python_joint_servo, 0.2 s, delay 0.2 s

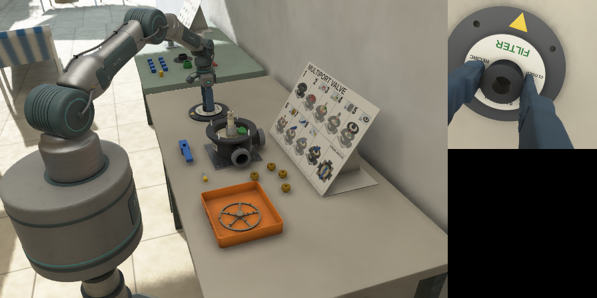R joints -54 68 54 0 57 47, 463 591 29, 0 0 -100, -12 99 0, 51. Torso joints 259. Base. Camera 311 -936 749, 12 84 -53, 98 -17 -5
arm.servo_j([-0.940, 1.190, 0.949, -0.003, 0.996, 0.825])
arm.gripper.move(0.051)
torso.move(0.259)
base.move(0.000, 0.000, 0.000)

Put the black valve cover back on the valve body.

arm.servo_j([-0.931, 1.136, 1.004, -0.003, 0.997, 0.818])
arm.gripper.move(0.041)
